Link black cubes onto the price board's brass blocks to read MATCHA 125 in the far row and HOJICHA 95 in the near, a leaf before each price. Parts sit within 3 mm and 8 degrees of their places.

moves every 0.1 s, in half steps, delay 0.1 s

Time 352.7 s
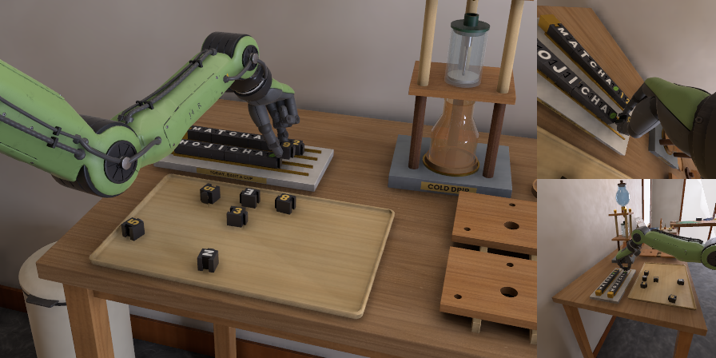C530 R505638519531595490532500595010t516529625i516563626m507545562r490543556e446602439

R500508500
R500510500
R498512499
R499512502
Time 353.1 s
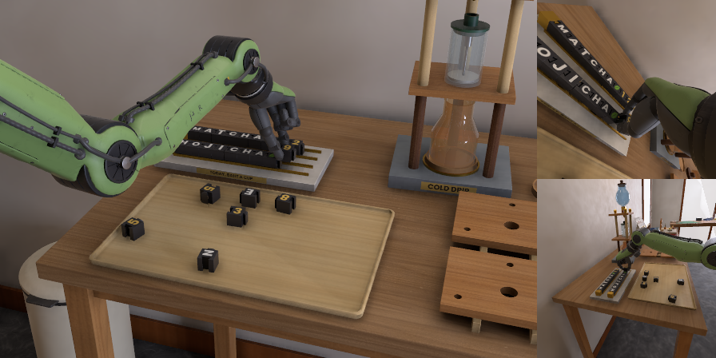C530 R505640519531595490532500595010t516529625i516563626m507545562r490543556e446602439

R499510502
R499508502
R497510500
R498510499
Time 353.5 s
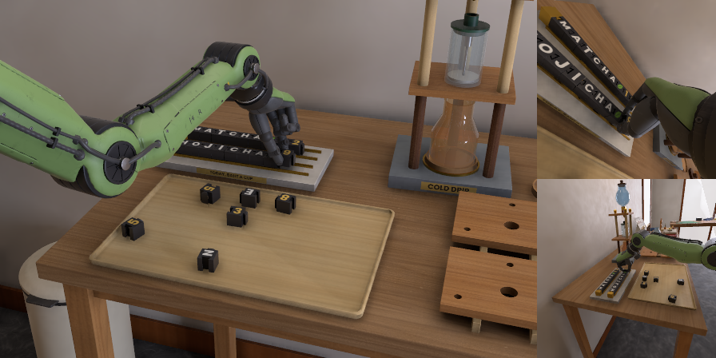C530 R505642519530595490532500595010t516529625i516563626m507545562r490543556e445602439

R498510499499502502500
R500508500t502514496i501486496
R499506502500500500500t501506499i501494499
Rt500499500i500501500
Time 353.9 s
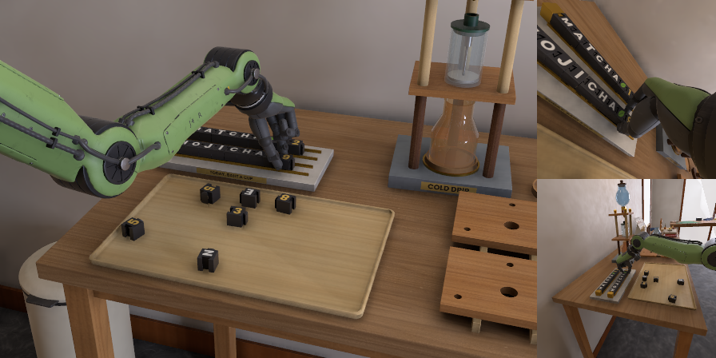C530 R505644519529595490532500595010t516529624i516563626m507545562r490543556e445602439

Rt500498500i501502500
Rt500497500i500503500
Rt500496500i500503500
Rt500495500i500506500m500499504r500498504
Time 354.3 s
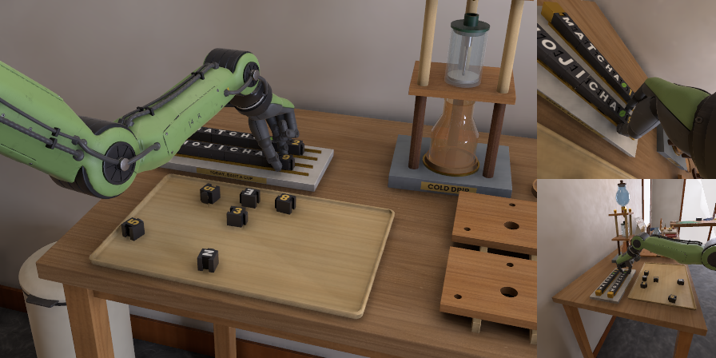C530 R505645519530595490532500595013t516527625i516565626m507545562r490543556e445603439

R500498500t499498500i499504500m500499506r500499505
Rr500499505
Rm500500506r500499505
Rm499500506r500499505
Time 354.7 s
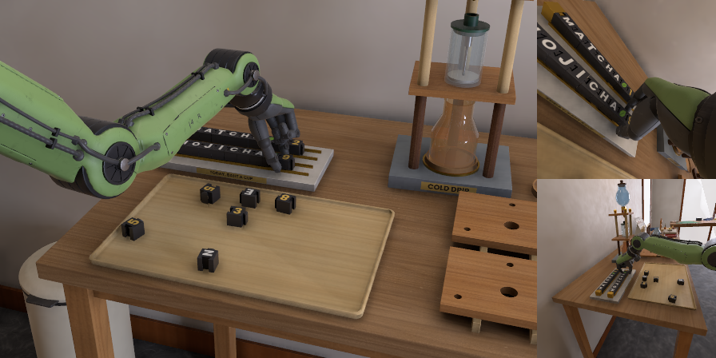C530 R504645519530595490532500595019t515523625i515570626m507544567r490542560e445602439

Rr500499504
hold
Ri500499499m500500502
hold
R500498500
R498480499
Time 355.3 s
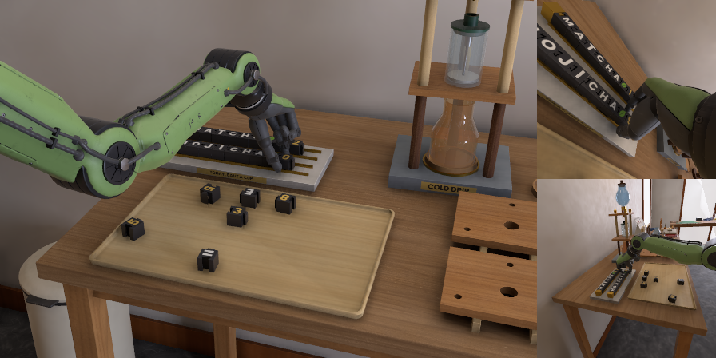C530 R505644519530595490532500595018t515524625i515570625m506543574r490541566e445602439

R495458496500502500500t500498500i500502500
R470456476503508507500t500496500i500504500
R439466451503514512500
R418482433507516515500
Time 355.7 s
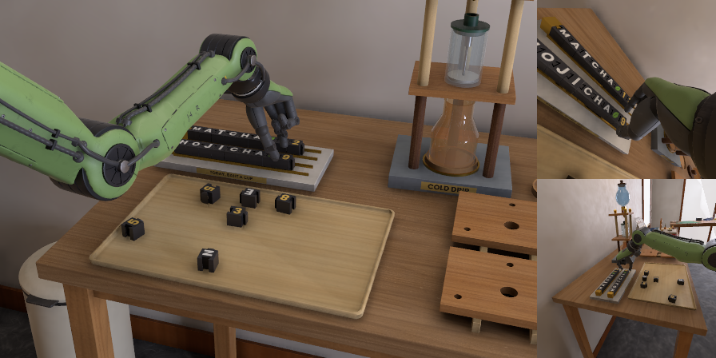C530 R502638517528596490534500594020t515522625i515571625m506543574r490541566e444604438

R411492428507516517500
R413506432505516516500
R423514439507512515500
R442524453505510511500
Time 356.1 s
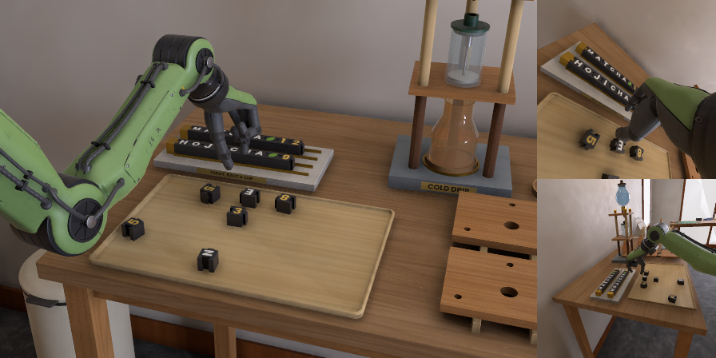C530 R484636503516598493545499589024t515520625i515574625m506543574r490541566e435616425

R459532468501506508500
R479526485501502506500
hold
hold
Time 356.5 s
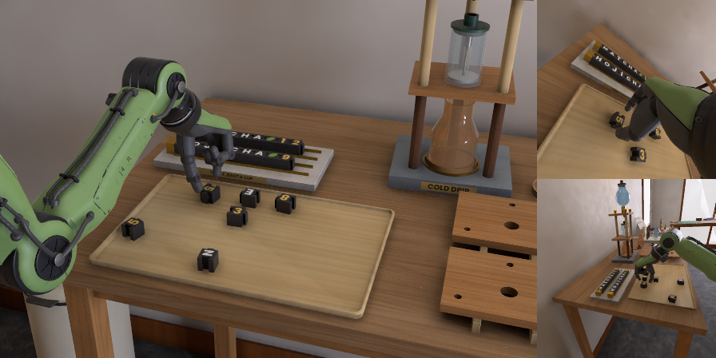C530 R474641495510599495549499587024t515520625i515574625m506543574r490541566e428621416

hold
R500514503
R501526506
R502528504
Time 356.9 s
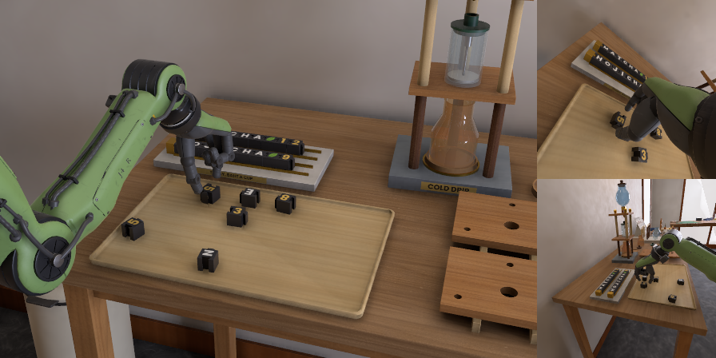C530 R474642496509599495549500587024t515520625i515574625m506543574r490541566e428621416

R502522501t500506500i500496500
R500512500t500507500
Rt500507500i500496500
Rt500506500i500496500
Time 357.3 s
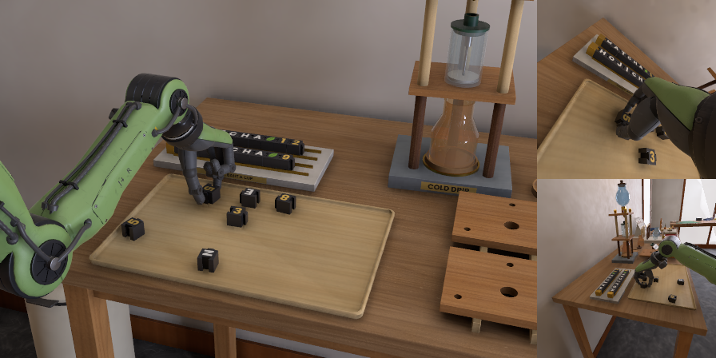C530 R474647496509599495549500587019t515524625i515571625m506543574r490541566e427622416

Rt500505500i500496500
Rt500505500i500496500
Rt500502499i500498499
Rt500504498i500496499m500500497r500500498
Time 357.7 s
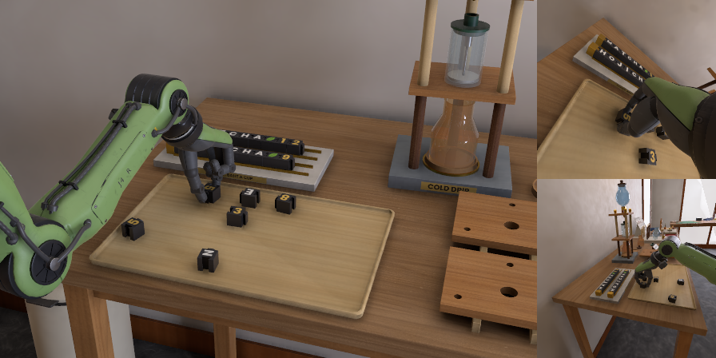C530 R474647496509599495549500587012t515529625i515569626m506543574r490541566e427622416

R500500500498496499500t500506498i500494499r500500497
R499502502494484491500m500500497
R496502502491468481500t500505499m500500497r500500497
R493502500490456470500
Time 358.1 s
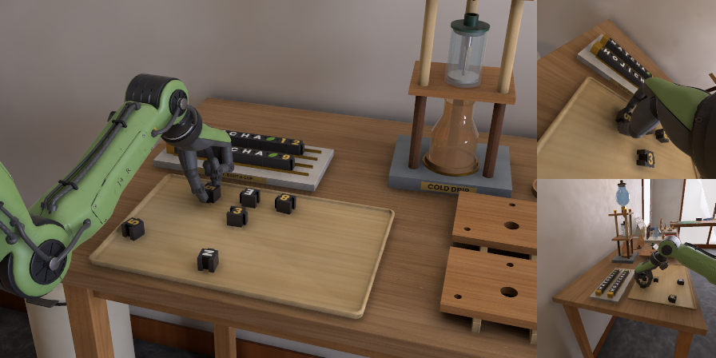C530 R475647496514599493541500591012t515529624i515568625m506543571r490541563e427622416

R491504499491450464500
R491506499494450461500
R492506497495454459500
R494506495498462462500
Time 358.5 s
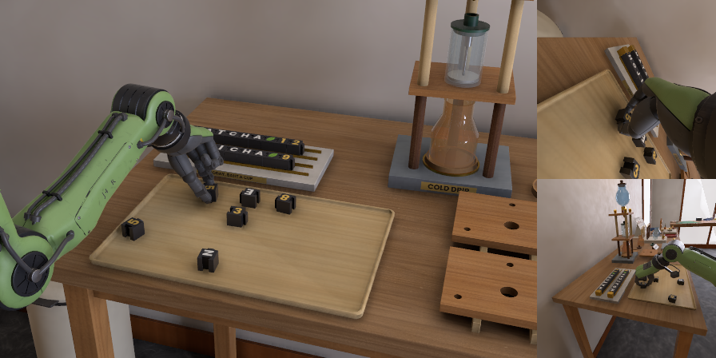C530 R474647496542591498507499600012t515529624i515568625m506544569r490541561e422623413

R495504496501470468500t500504499i500496499m500500499
R497504498501484481500t500501500i500499500
Rt500499500i500501500m500500501
Rt500498500i500502500m500500501
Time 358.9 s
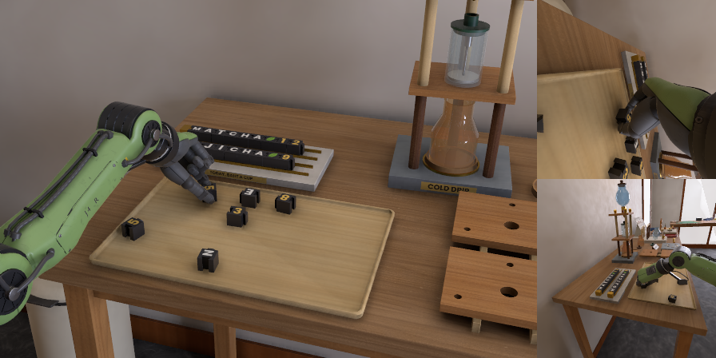C530 R474648496558581507489500599012t515529624i515569626m506544569r490541561e417625408

Rt500496500i500503500
Ri500504500
Rt500496500i500502500m500500501r500500501
Rm500500502r500500503
R500498503500502503500t500495500i500501500r500500504
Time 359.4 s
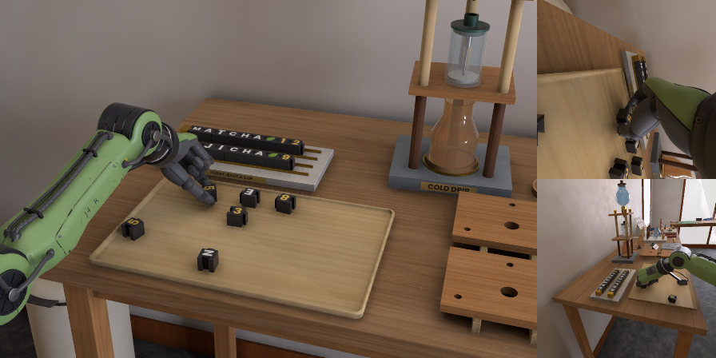C530 R474648496558581507489500599018t515525624i515573626m506544570r490541561e417625407

R503498502499516519500t500494500i500503500m500500502
R506496505499534539500m500500502r500500502
R511494505504556552500m500500502
R511494505509572559500m500500502
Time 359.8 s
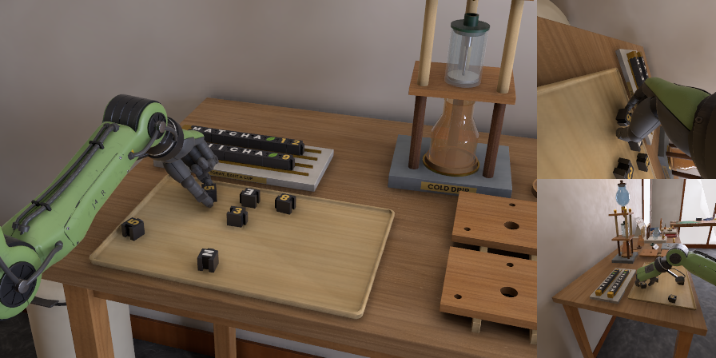C530 R474648496547588500501499600025t514519624i515575626m506543572r490541565e420624411

R510496500518580557500
R508496499526584553500
R508498496533584546500
R507500493541582542500t500504500i500496500
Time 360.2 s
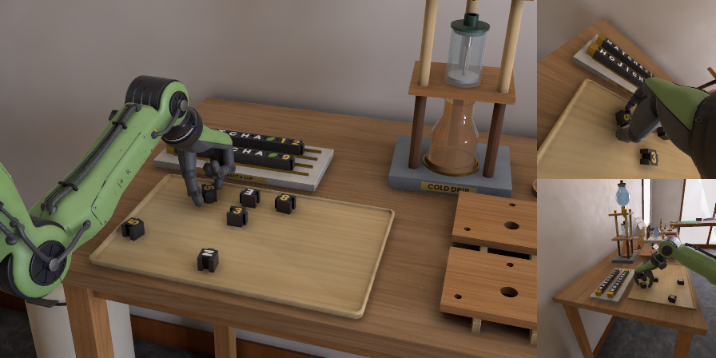C530 R474647497504600498556499583026t514518624i515576626m506543574r490541566e427622415

R504502491549576538500t501505499i501495499m500500499
R504502488554566532500t500503500i500497500m500500501
R501502488552552523500t500503500i500496500m500500499
R499502492544536517500t500500501i499500500m500500501
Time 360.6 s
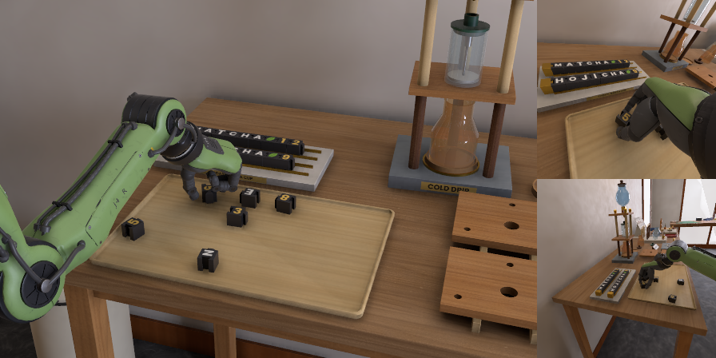C530 R475647496485592536592499540021t515522624i515572625m506543574r490541566e426624405

R501502496526518509500
R500502500510506503500t500499500i500501500
hold
R500500500
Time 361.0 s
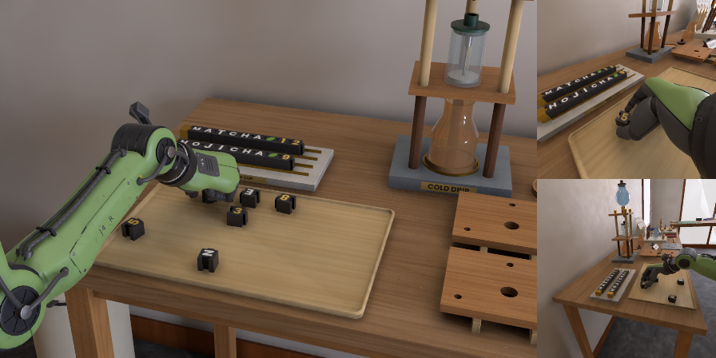C530 R475647496486581557597500524020t515522625i515572625m506543574r490541566e424625398

Rt500505500i500496500
Ri500495500
Ri500495500
Rt500504500i500495500
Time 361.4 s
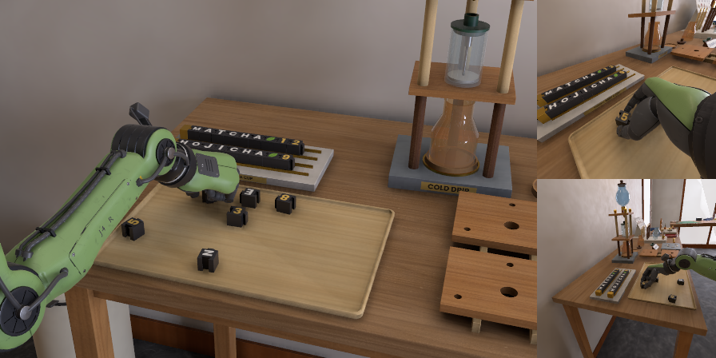C530 R475647496486581557597500524016t515525624i515569626m506543574r490541566e424625398

Rt500504500i500495500
Rt500504500i500494500
Rt500501499i500497499
Rt501504499i501495499m500500498r500500499
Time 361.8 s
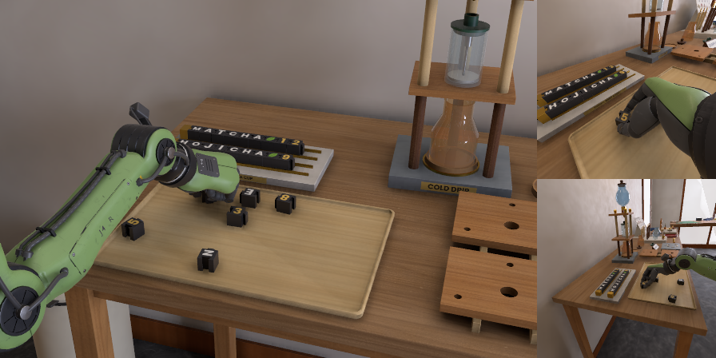C530 R475647496486581557597500524011t515528625i515565626m506543574r490541566e424625398

R499500502496498499500m500500497r500500497
R499500504484490495500t501507499i501495499
R500498507468478489500t500506499m500500497r500500497
R500498510459466482500
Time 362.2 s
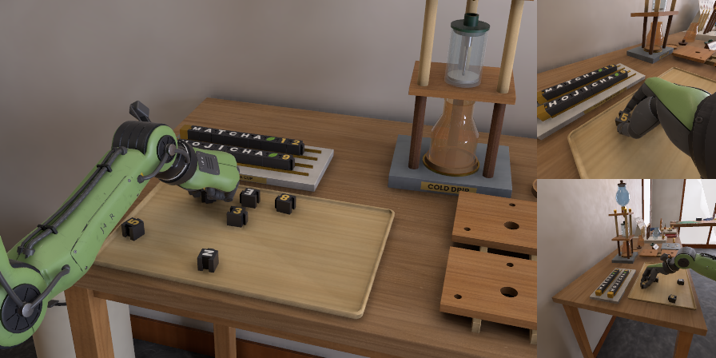C530 R475647496485584553596500527010t515528624i516564626m506543572r490541563e424625400

R500498510455456480500
R499500509458448477500m500500498r500501499
R497500508462444475500
R495502506468442472500
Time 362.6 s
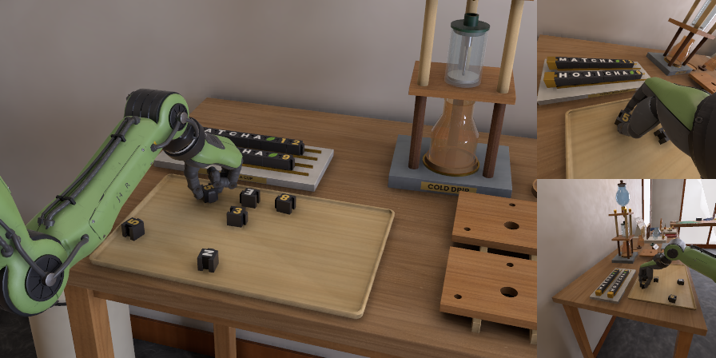C530 R475647497488597519583499556010t515529624i516564626m507543570r490541561e428623411

R494502505472440470500
R492502504476440468500
R493504503480440466500
R493504500484442464500
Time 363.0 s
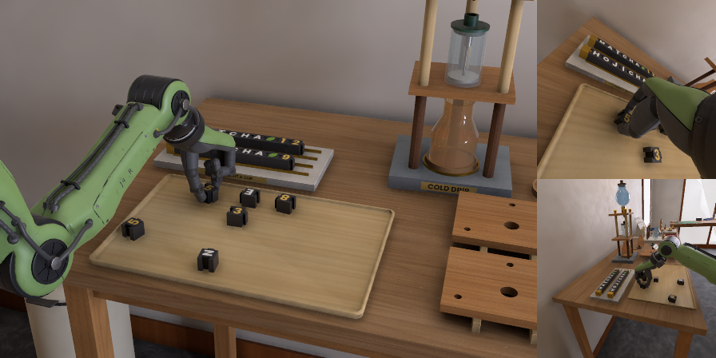C530 R474647497507600496552500586010t515529624i516564626m507543569r490542561e427622416

R493504500487446463500
R493504500493454465500
R493504500496464472500t500504499i500496499
R496504499497480483500t500501500i500499500
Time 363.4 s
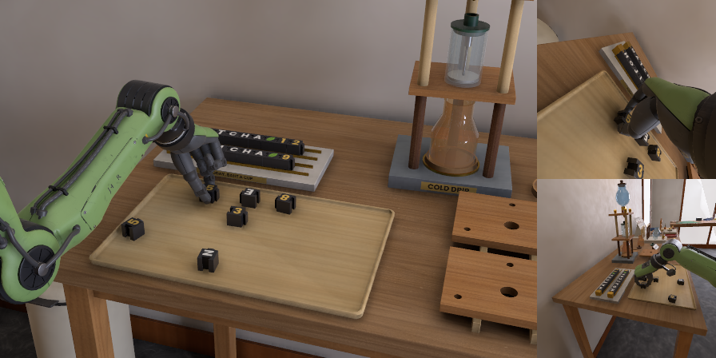C530 R474648497535594495515500599010t515529624i516564626m507543569r490542561e423623414

Rt500499500i500501500
Rt500498500i500502500
R500500500500500500500t500496500i500503500
Ri500504500
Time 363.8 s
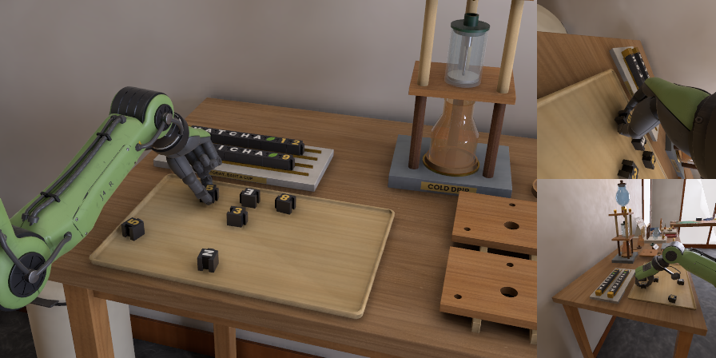C530 R474648497542591497506500600012t515527625i515565626m507543569r490542561e421624413

Rt500498500m500500501r500500501
Rm500500502r500499503
Ri500501500m500499503r500499504
R496496502501508508500m500499503
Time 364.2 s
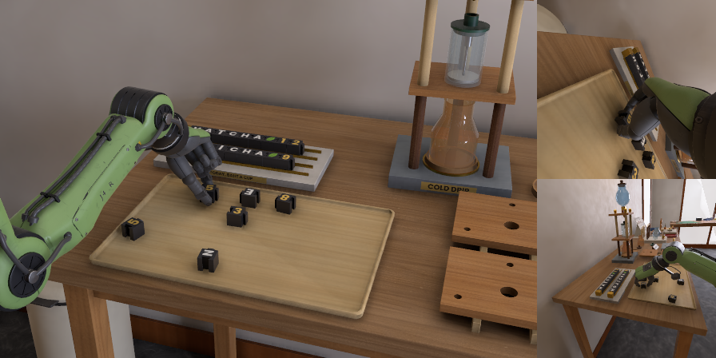C530 R474648497542591498505500600017t515524624i515569626m507543569r490541562e421624413

R490492503501514516500m500500502r500500502
R493492503502510511500m500500502
Rm500501502
hold
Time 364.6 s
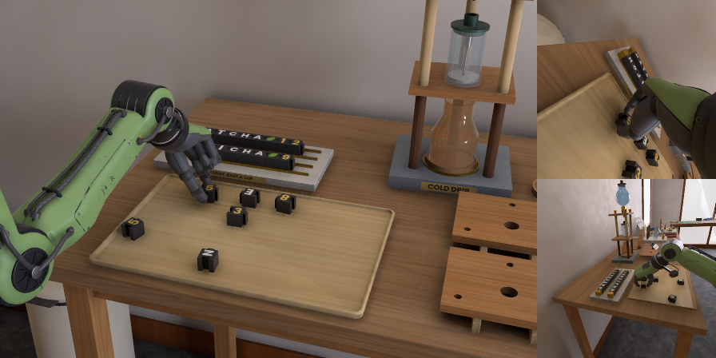C530 R472647497536593496512500599017t514524624i515570626m507543572r490541565e422623414

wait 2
R498500499t501505500i500494500
Ri500493500
Rt501505500i500493500
Rt500505500i500493500
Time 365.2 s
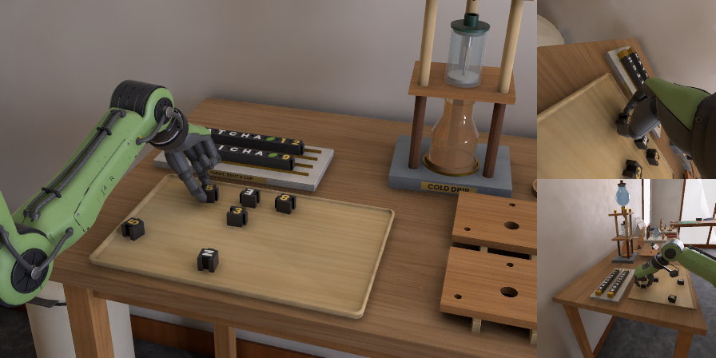C530 R472647497536593496512500599012t515528625i515566626m507543574r490541565e422623414

Rt500505499i500493498
Rt501511497i502488496m500500497r500500498
R500496500t502517494i503483493r500500497
R500476500i503485495m500500497
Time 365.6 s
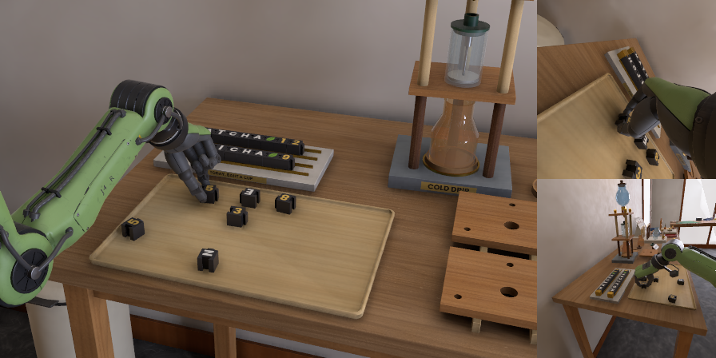C530 R472647497536593496512500599010t515528625i515563626m507544574r490541565e422623414

R506452505500502500500t501518495i502483495m500500497r500500497
R541448522500508500500t501517495m500500497r500500497
R577456541498514499500t501517495m500500497
R602476554498516499500i503483494m500500497r500500497
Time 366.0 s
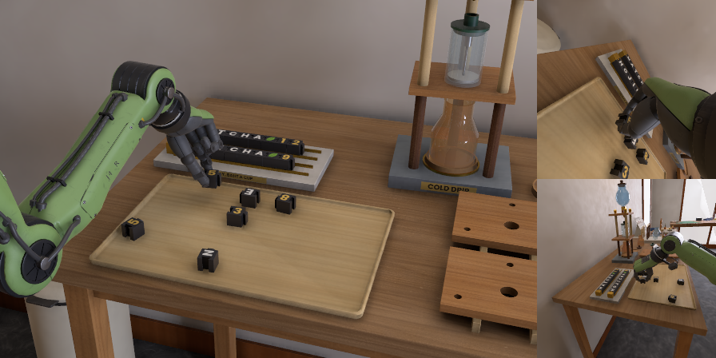C530 R475639499535593495515500599009t515529624i515563626m507544569r490541561e426621418

R608492559500516497500
R605500556500514497500m500500497r500501497
R595502549500510497500
R575506540501506498500m500500497
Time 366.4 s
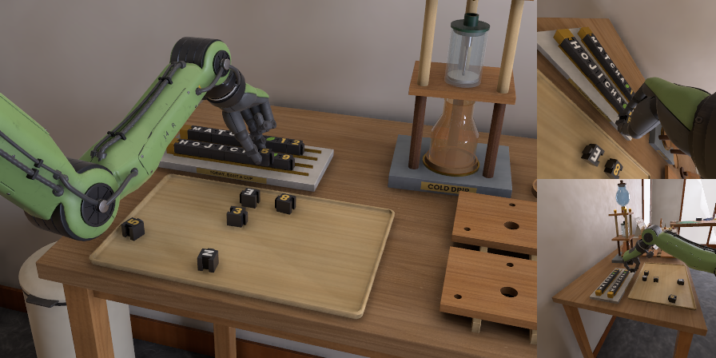C530 R498636511535593490526501597009t515529624i515562626m507544566r490541558e441610432

R554508527501504498500m500501498r500501499
R528506513
hold
hold
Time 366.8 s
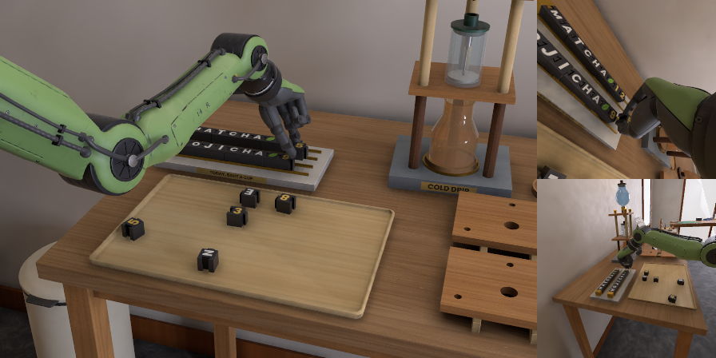C530 R510637517535593488530501596010t515529624i515562626m507545563r490542556e448601439

R499500502501500498500
hold
hold
hold
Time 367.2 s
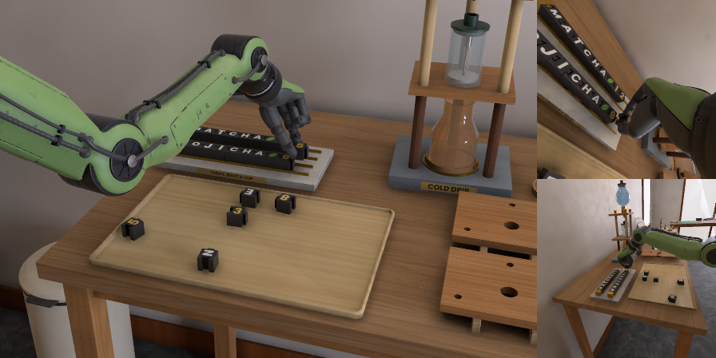C530 R510637517536593489529500596010t515529624i515562626m507545563r490543556e448601438

hold
R500500500
R502502501500502503500
R502504501
R500504500
R500508500
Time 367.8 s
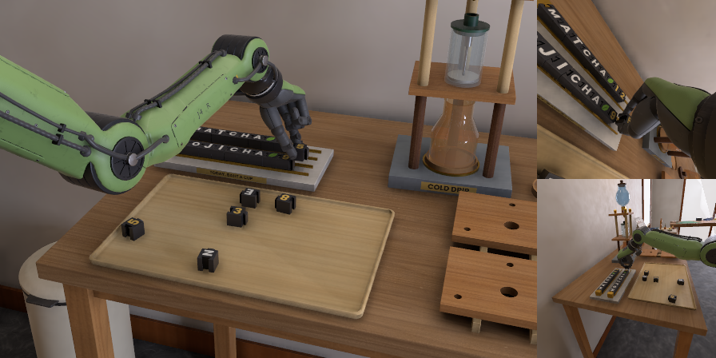C530 R510638517535593489530500595010t515529624i515562626m507545563r490543556e448601439

R500510500
R499510502
R499510502
R498510499
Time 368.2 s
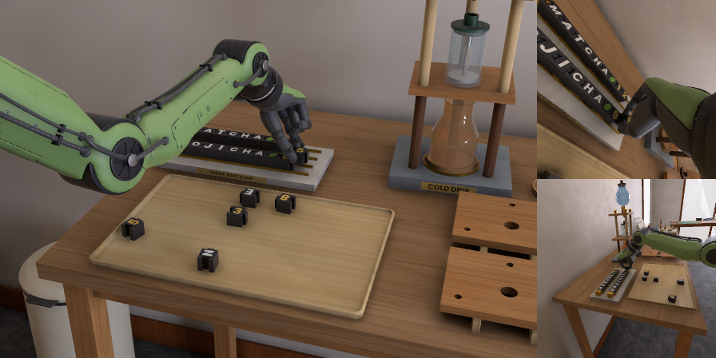C530 R510640517535593489530500595010t515529624i515562626m507545563r490543556e448601439

R498510499
R499510502
R499510502
R500508500
